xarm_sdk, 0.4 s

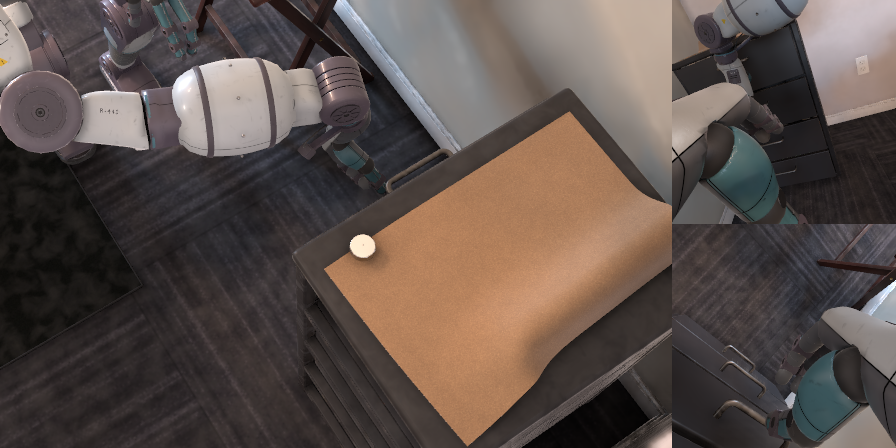R 737 264 592, 68 24 -69, -71 0 -70, 32, tips 22 32 153, 30 85 155, 6 84 154. L 308 89 644, 36 -16 -92, -92 -23 -31, 119, tips 22 14 152, 30 -130 154, 6 -130 154. Camera 1289 -234 2190, -30 23 -93, 55 83 3
right.set_servo_cartesian([737.0, 264.3, 592.1, -134.6, 9.8, -80.4])
right.set_gripper_position(230)
right.move_thumb(21.6, 31.8, 153.3)
right.move_index(29.7, 84.7, 154.7)
right.move_middle(5.9, 84.1, 154.4)
left.set_servo_cartesian([308.1, 88.6, 644.2, -161.1, -13.4, -80.4])
left.set_gripper_position(850)
left.move_thumb(21.7, 13.5, 152.0)
left.move_index(30.0, -129.9, 153.5)
left.move_middle(5.9, -130.1, 154.5)

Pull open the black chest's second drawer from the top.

right.set_servo_cartesian([747.9, 267.9, 582.2, -134.6, 9.8, -80.4])
right.set_gripper_position(231)
right.move_thumb(21.5, 31.9, 153.3)
right.move_index(29.7, 84.4, 153.9)
right.move_middle(5.9, 84.0, 154.4)
left.set_servo_cartesian([308.1, 88.5, 644.1, -161.1, -13.4, -80.4])
